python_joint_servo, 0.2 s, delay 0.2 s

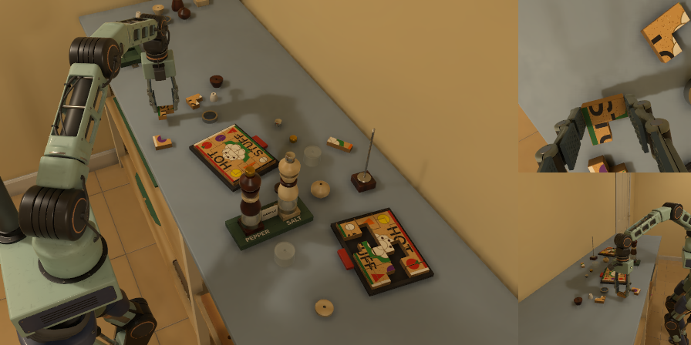R joints -57 60 -5 55 5 66 -24, 414 540 63, 0 1 -100, 97 -25 0, 51. Torso joints 388. Base. Camera 97 -806 1135, 30 63 -72, 90 -43 0
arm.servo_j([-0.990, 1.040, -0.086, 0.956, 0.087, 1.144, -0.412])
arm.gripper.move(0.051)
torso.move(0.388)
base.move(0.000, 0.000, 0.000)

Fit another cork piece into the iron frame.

arm.servo_j([-0.878, 0.864, -0.106, 1.178, 0.111, 1.104, -0.580])
arm.gripper.move(0.046)
